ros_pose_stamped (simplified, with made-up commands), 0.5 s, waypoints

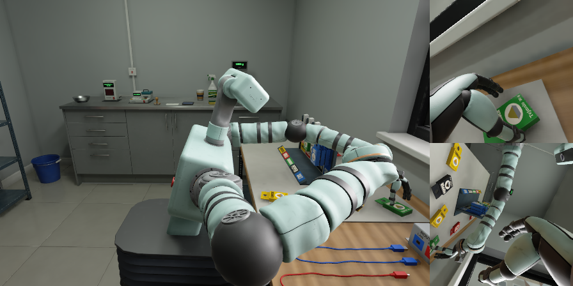R 484 -198 280, 81 41 -42, -35 91 21, 65, tips 13 0 104, 18 78 105, 3 78 105. L 756 21 49, 12 -21 -97, -90 -43 -2, 71, tips 13 2 104, 18 -81 105, 4 -81 105. Base. Camera 113 -784 538, -2 94 -33, 100 2 0
right_pose: {position: {x: 0.4839, y: -0.1979, z: 0.2798}, orientation: {x: -0.097, y: 0.838, z: 0.186, w: 0.504}}
right_gripper: {position: 0.0653}
right_thumb: {thumb_x: 0.0127, thumb_y: 0.0003, thumb_z: 0.1044}
right_index: {index_x: 0.0179, index_y: 0.0779, index_z: 0.1053}
right_middle: {middle_x: 0.0033, middle_y: 0.0784, middle_z: 0.1050}
left_pose: {position: {x: 0.7559, y: 0.0206, z: 0.0486}, orientation: {x: 0.839, y: -0.530, z: 0.108, w: 0.058}}
left_gripper: {position: 0.0706}
left_thumb: {thumb_x: 0.0125, thumb_y: 0.0023, thumb_z: 0.1043}
left_index: {index_x: 0.0179, index_y: -0.0807, index_z: 0.1054}
left_middle: {middle_x: 0.0037, middle_y: -0.0813, middle_z: 0.1053}
base: {forward: 0.0000, left: 0.0000, turn_left: 0.000}

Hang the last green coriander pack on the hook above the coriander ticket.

right_pose: {position: {x: 0.4838, y: -0.1986, z: 0.2807}, orientation: {x: -0.097, y: 0.837, z: 0.185, w: 0.505}}
right_gripper: {position: 0.0661}
right_thumb: {thumb_x: 0.0128, thumb_y: -0.0002, thumb_z: 0.1044}
right_index: {index_x: 0.0178, index_y: 0.0781, index_z: 0.1053}
right_middle: {middle_x: 0.0034, middle_y: 0.0786, middle_z: 0.1050}
left_pose: {position: {x: 0.7565, y: 0.0202, z: 0.0218}, orientation: {x: 0.839, y: -0.531, z: 0.105, w: 0.056}}
left_gripper: {position: 0.0531}
left_thumb: {thumb_x: 0.0127, thumb_y: -0.0076, thumb_z: 0.1044}
left_index: {index_x: 0.0179, index_y: -0.0715, index_z: 0.1054}
left_middle: {middle_x: 0.0037, middle_y: -0.0723, middle_z: 0.1053}
base: {forward: 0.0001, left: -0.0001, turn_left: 0.000}
